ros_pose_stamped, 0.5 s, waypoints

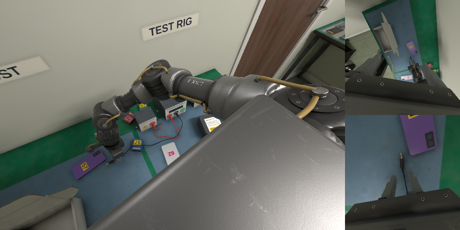R 463 19 41, 0 18 -98, 100 -2 0, 34. L 480 280 482, 0 0 -100, 76 -65 0, 110. Base. Camera 105 -44 771, 43 -34 -84, -62 -79 0
right_pose: {position: {x: 0.4628, y: 0.0190, z: 0.0409}, orientation: {x: -0.711, y: -0.698, z: -0.064, w: 0.064}}
right_gripper: {position: 0.0335}
left_pose: {position: {x: 0.4800, y: 0.2795, z: 0.4816}, orientation: {x: 0.908, y: 0.418, z: 0.001, w: 0.001}}
left_gripper: {position: 0.1100}
base: {forward: 0.0000, left: 0.0000, turn_left: 0.000}

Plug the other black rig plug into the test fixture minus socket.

right_pose: {position: {x: 0.4656, y: 0.0504, z: 0.0577}, orientation: {x: -0.710, y: -0.698, z: -0.063, w: 0.065}}
left_pose: {position: {x: 0.4801, y: 0.2801, z: 0.4816}, orientation: {x: 0.908, y: 0.418, z: 0.001, w: 0.001}}
